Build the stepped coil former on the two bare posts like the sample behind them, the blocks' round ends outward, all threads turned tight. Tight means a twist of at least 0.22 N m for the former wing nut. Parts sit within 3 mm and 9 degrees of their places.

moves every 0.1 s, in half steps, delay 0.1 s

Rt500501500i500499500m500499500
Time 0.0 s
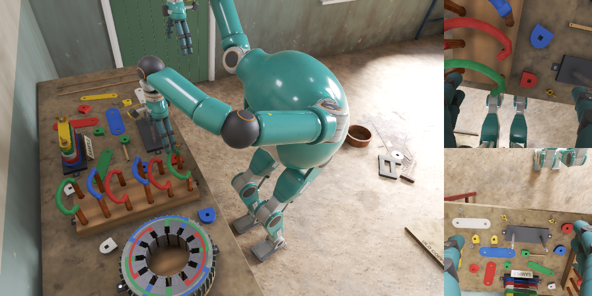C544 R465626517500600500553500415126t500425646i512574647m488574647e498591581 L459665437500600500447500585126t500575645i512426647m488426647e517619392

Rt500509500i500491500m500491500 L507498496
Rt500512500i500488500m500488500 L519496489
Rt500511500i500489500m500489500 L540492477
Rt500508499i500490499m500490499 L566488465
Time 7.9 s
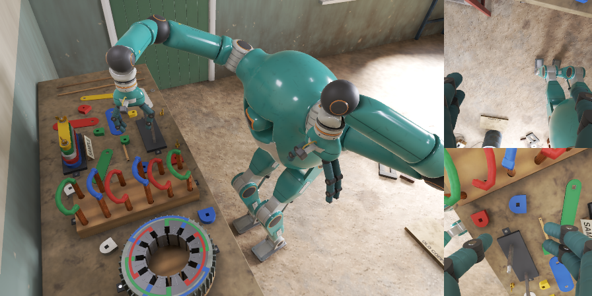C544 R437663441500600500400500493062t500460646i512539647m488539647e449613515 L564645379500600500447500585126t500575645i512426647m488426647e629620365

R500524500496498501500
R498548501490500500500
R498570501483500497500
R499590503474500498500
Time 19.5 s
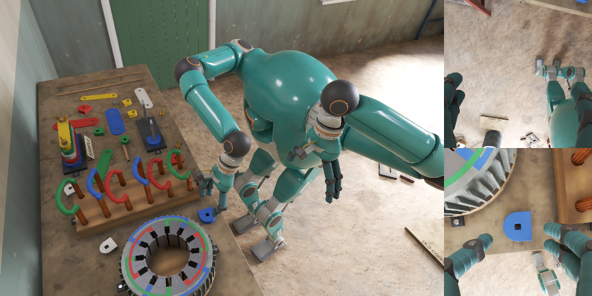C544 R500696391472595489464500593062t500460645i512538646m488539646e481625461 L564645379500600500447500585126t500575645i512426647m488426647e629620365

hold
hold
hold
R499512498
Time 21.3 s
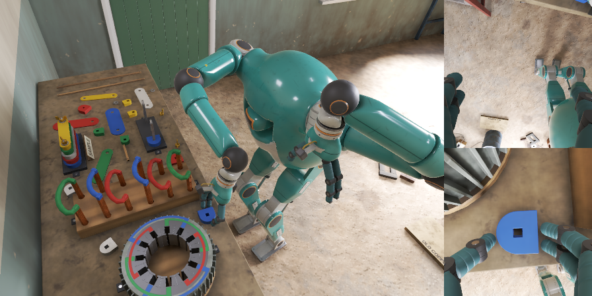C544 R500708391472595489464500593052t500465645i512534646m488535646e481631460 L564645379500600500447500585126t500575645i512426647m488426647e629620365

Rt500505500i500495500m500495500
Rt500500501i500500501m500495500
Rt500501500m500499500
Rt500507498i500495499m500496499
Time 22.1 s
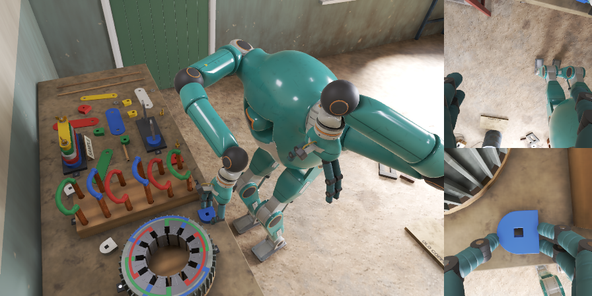C544 R500706391472595489464500593044t500470645i512531647m488531646e481630460 L564645379500600500447500585126t500575645i512426647m488426647e629620365

R500414500500516500500e514450503
R502392499500530500500e524442500
R502382499502544499500e537442497
R502386499502552499500
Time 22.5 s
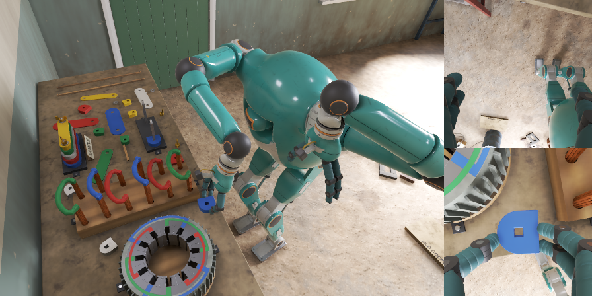C544 R500687390470595494480500598044t500470645i512531647m488531646e485618460 L564645379500600500447500585126t500575645i512426647m488426647e629620365

R501400502500552500500
R490426514500546500500
R476456533500540500500
R457480558500550500500
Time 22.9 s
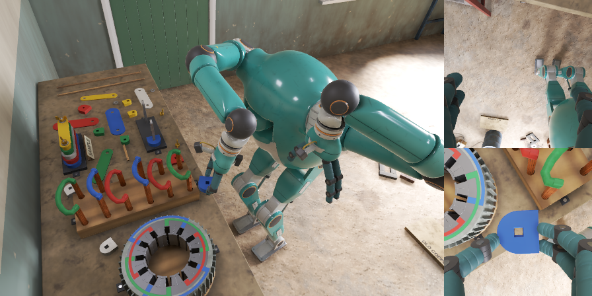C544 R499668393471596505516500599044t500470645i512531647m488531646e489611461 L564645379500600500447500585126t500575645i512426647m488426647e629620365

R440494579501564502500
R431500591501576502500
R427502596500582500500
R428500597502584499500
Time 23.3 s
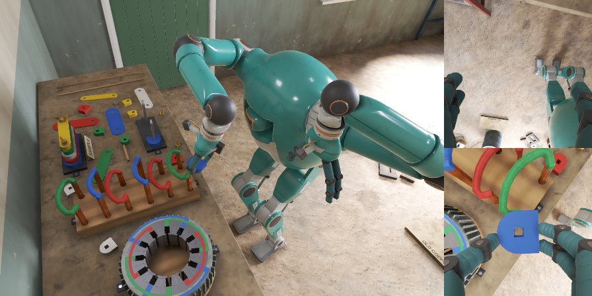C544 R486666410476595518561501579044t500470645i512531647m488531646e475608473 L564645379500600500447500585126t500575645i512426647m488426647e629620365

R430500596502584499500
R430500596500586500500
R430500593500584500500
R428500597502586499500e450492597
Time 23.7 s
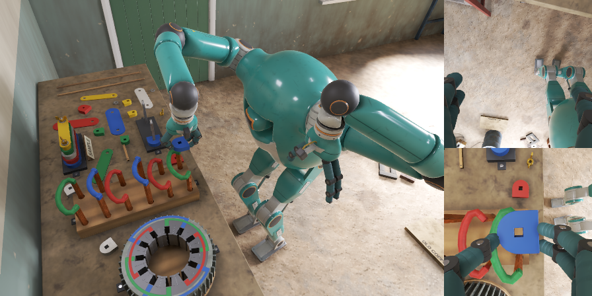C544 R471667431492596528596500528044t500470645i512531647m488531646e460606491 L564645379500600500447500585126t500575645i512426647m488426647e629620365

R428502597502584499500
R427504598503582501500
R428508600502580499500
R428510600500578500500
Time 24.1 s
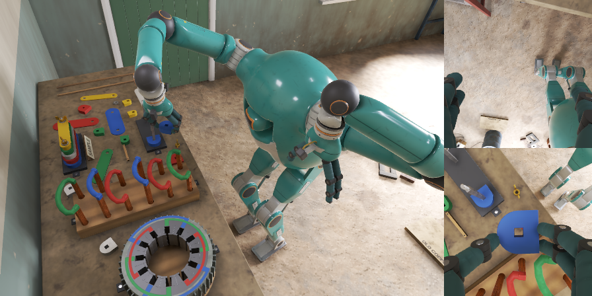C544 R456667453510595528594500467044t500470645i512531647m488531646e452607515 L564645379500600500447500585126t500575645i512426647m488426647e629620365

R428514600500572500500
R428516600500566500500
R429516599502560499500e502512595
R435514593503550501500
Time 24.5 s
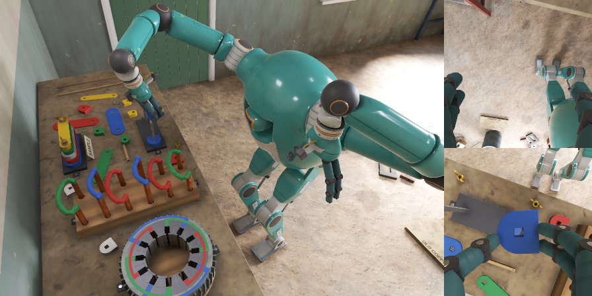C544 R441670475523595519565499424044t500470645i512531647m488531646e450610537 L564645379500600500447500585126t500575645i512426647m488426647e629620365

R445510579501540502500
R461508553500524500500
R475506534500514500500
R488502515
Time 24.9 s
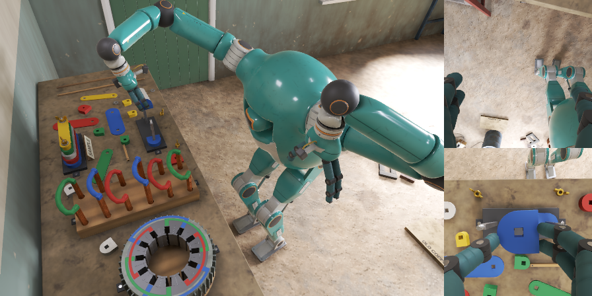C544 R430673489528595513543499410044t500470645i512531647m488531646e451612548 L564645379500600500447500585126t500575645i512426647m488426647e629621365

hold
hold
R497500509
R493502522
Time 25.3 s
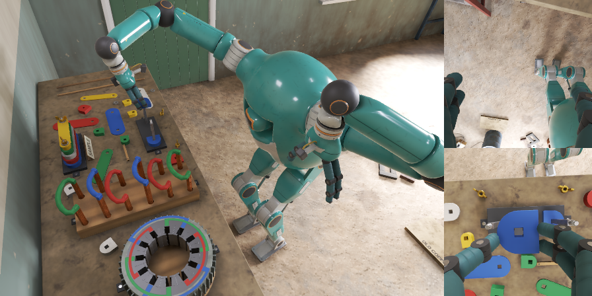C544 R429673491527595512542500409044t500470645i512531647m488531646e451612549 L564645379500600500447500585126t500575645i512426647m488426647e629621365

R489504537
R485504546
R488502542
R492504527
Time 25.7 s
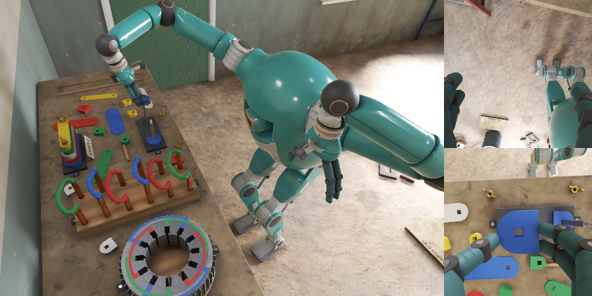C544 R427674499527595512542500409044t500470645i512531647m488531646e453614555 L564645379500600500447500585126t500575645i512426647m488426647e628621365

R495512513
R498522504
R500528500
R500528500
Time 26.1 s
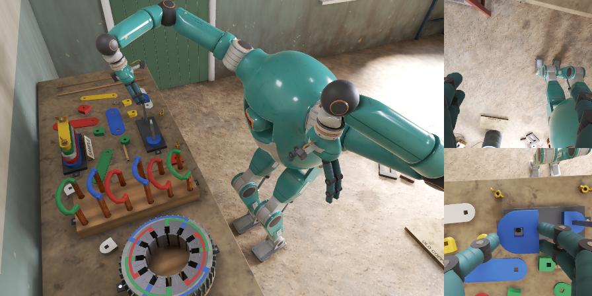C544 R426677502528595513542500409044t500470645i512531647m488531646e452615556 L564645379500600500447500585126t500575645i512426647m488426647e629621365

R500522500
R500516500
hold
hold
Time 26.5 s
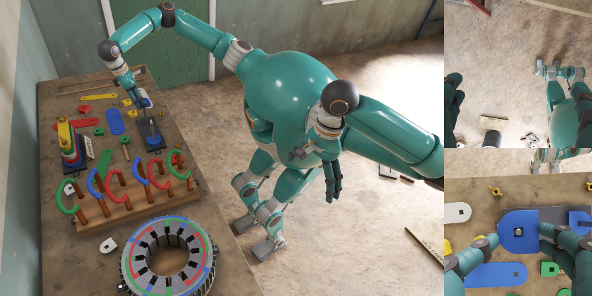C544 R426681502528595513542500409044t500470645i512531647m488531646e452617556 L564645379500600500447500585126t500575645i512426647m488426647e629621365

hold
R500510500e501494497
R502522499
R502542499
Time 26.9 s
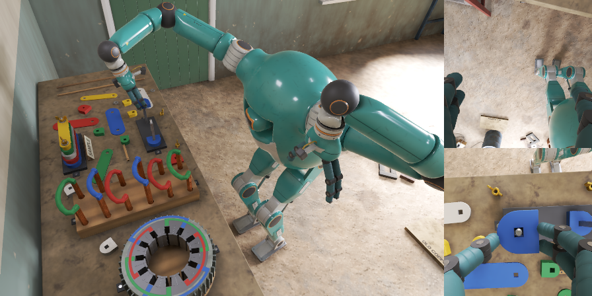C544 R426683502527595513542500409044t500470645i512531647m488531646e452616556 L564645379500600500447500585126t500575645i512426647m488426647e629620365

R500562500
R499570498
R499570498
R500556500
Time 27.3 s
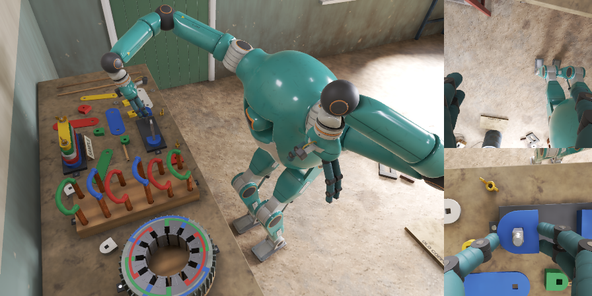C544 R426696502528595513542500409044t500470645i512531647m488530646e450621554 L564645379500600500447500585126t500575645i512426647m488426647e629620365

R500540500
R499528498
R499520498
hold
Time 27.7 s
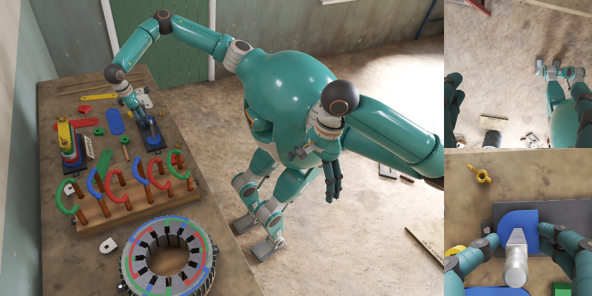C544 R426704502528595513542500409044t500470645i512531647m488530646e449623553 L564645379500600500447500585126t500575645i512426647m488426647e629620365

R500502500
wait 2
Rt500509498i500493499m500494499
R499498498t500500499i500499500m500499500
Rt500498500i500501500m500502500
Rt500498500i500503500m500503500
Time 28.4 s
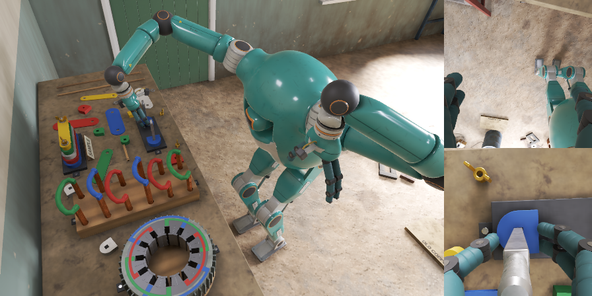C544 R426705502527595513542500409046t500468645i512531647m488531646e449623553 L564645379500600500447500585126t500575645i512426647m488426647e629620365

Rt500497500i500504500m500504500
R500498500t500495500i500505500m500505500
R501486502t500495500
R501470502
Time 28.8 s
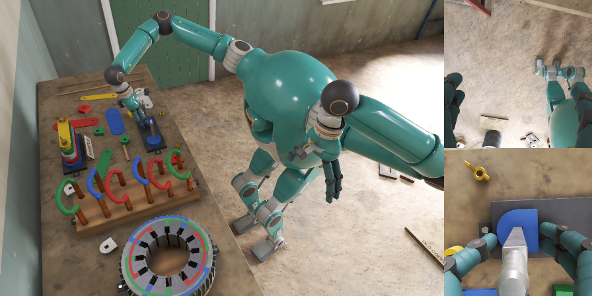C544 R426704502527595513542500409054t500464645i512535647m488535646e449623554 L564645379500600500447500585126t500575645i512426647m488426647e629620365

R500444500
R501418502
R501400502e514464507
R498398501500498500500
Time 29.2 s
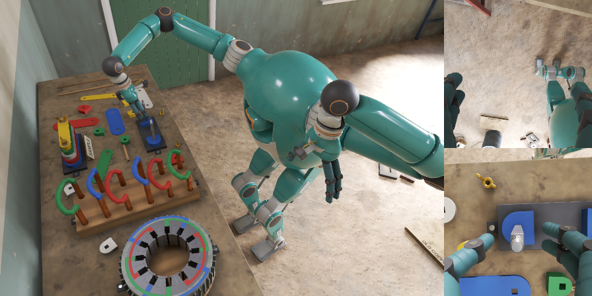C544 R426690502527595512542500409058t500462645i512537647m488537646e452617556 L564645379500600500447500585126t500575645i512426647m488426647e629620365

R487416502500490500500
R472442505498480501500
R448470509497458507500
R433492512492438510500
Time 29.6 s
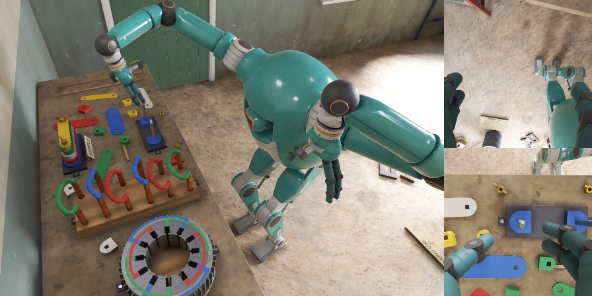C544 R422674503525596514552499414058t500462645i512537647m488537646e452614554 L564645379500600500447500585126t500575645i512426647m488426647e629620365

R435510511491426511500
R442524511488422511500
R452536508487422509500e501510512
R460544508484422508500
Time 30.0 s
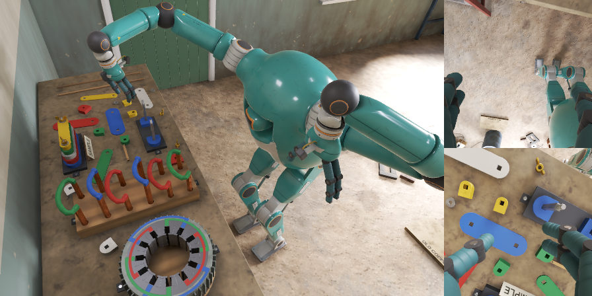C544 R408677505509598516589499454058t500462645i512537647m488537646e451616553 L564645379500600500447500585126t500575645i512426647m488426647e629620365

R462550509485420506500
R462554509485422503500
R461558507484424501500
R461560507484430498500
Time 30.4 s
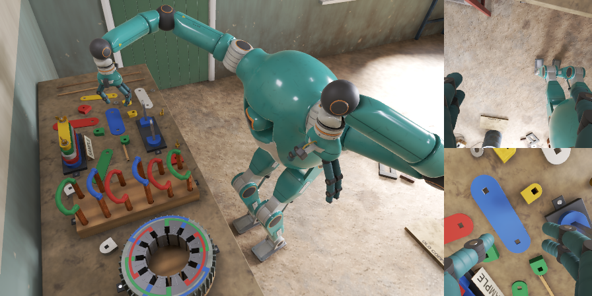C544 R399688507500600507599500510058t500462645i512537647m488537646e451622557 L564645379500600500447500585126t500575645i512426647m488426647e629620365

R468548507489450498500
R478532503494470499500
R488514501497486499500
hold
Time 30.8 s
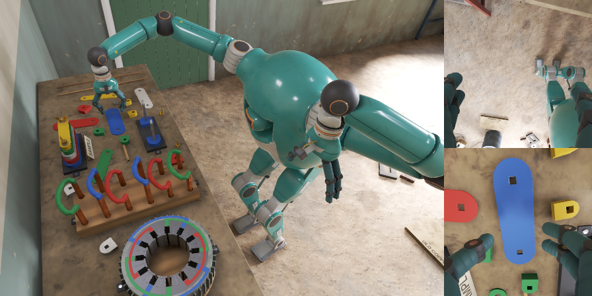C544 R393697508500600500591499541058t500462645i512537647m488537646e449626556 L564645379500600500447500585126t500575645i512426647m488426647e629620365

hold
hold
R501514502
R501528502
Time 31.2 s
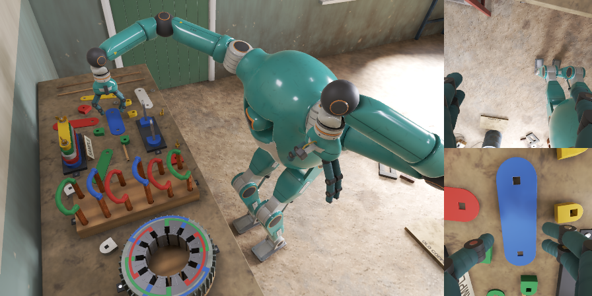C544 R393699508500600500591500542058t500462645i512537647m488537646e449626556 L564645379500600500447500585126t500575645i512426647m488426647e629620365

R499540503
R499544503e497508495
R501540502
R500530500
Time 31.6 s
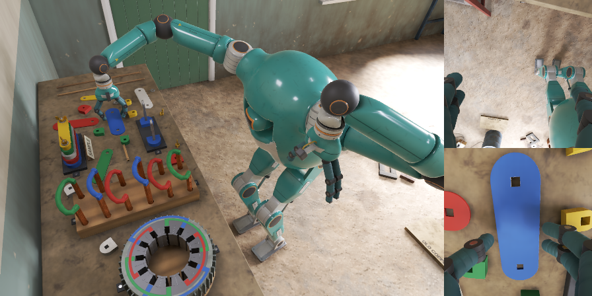C544 R393707508500600500591500542058t500462645i512537647m488537646e448628555 L564645379500600500447500585126t500575645i512426647m488426647e629620365

R500518500
hold
Ri500499500
hold
R500500500t500504500i500496500m500496500
Rt500505500i500495500m500495500
R498500501i500495500
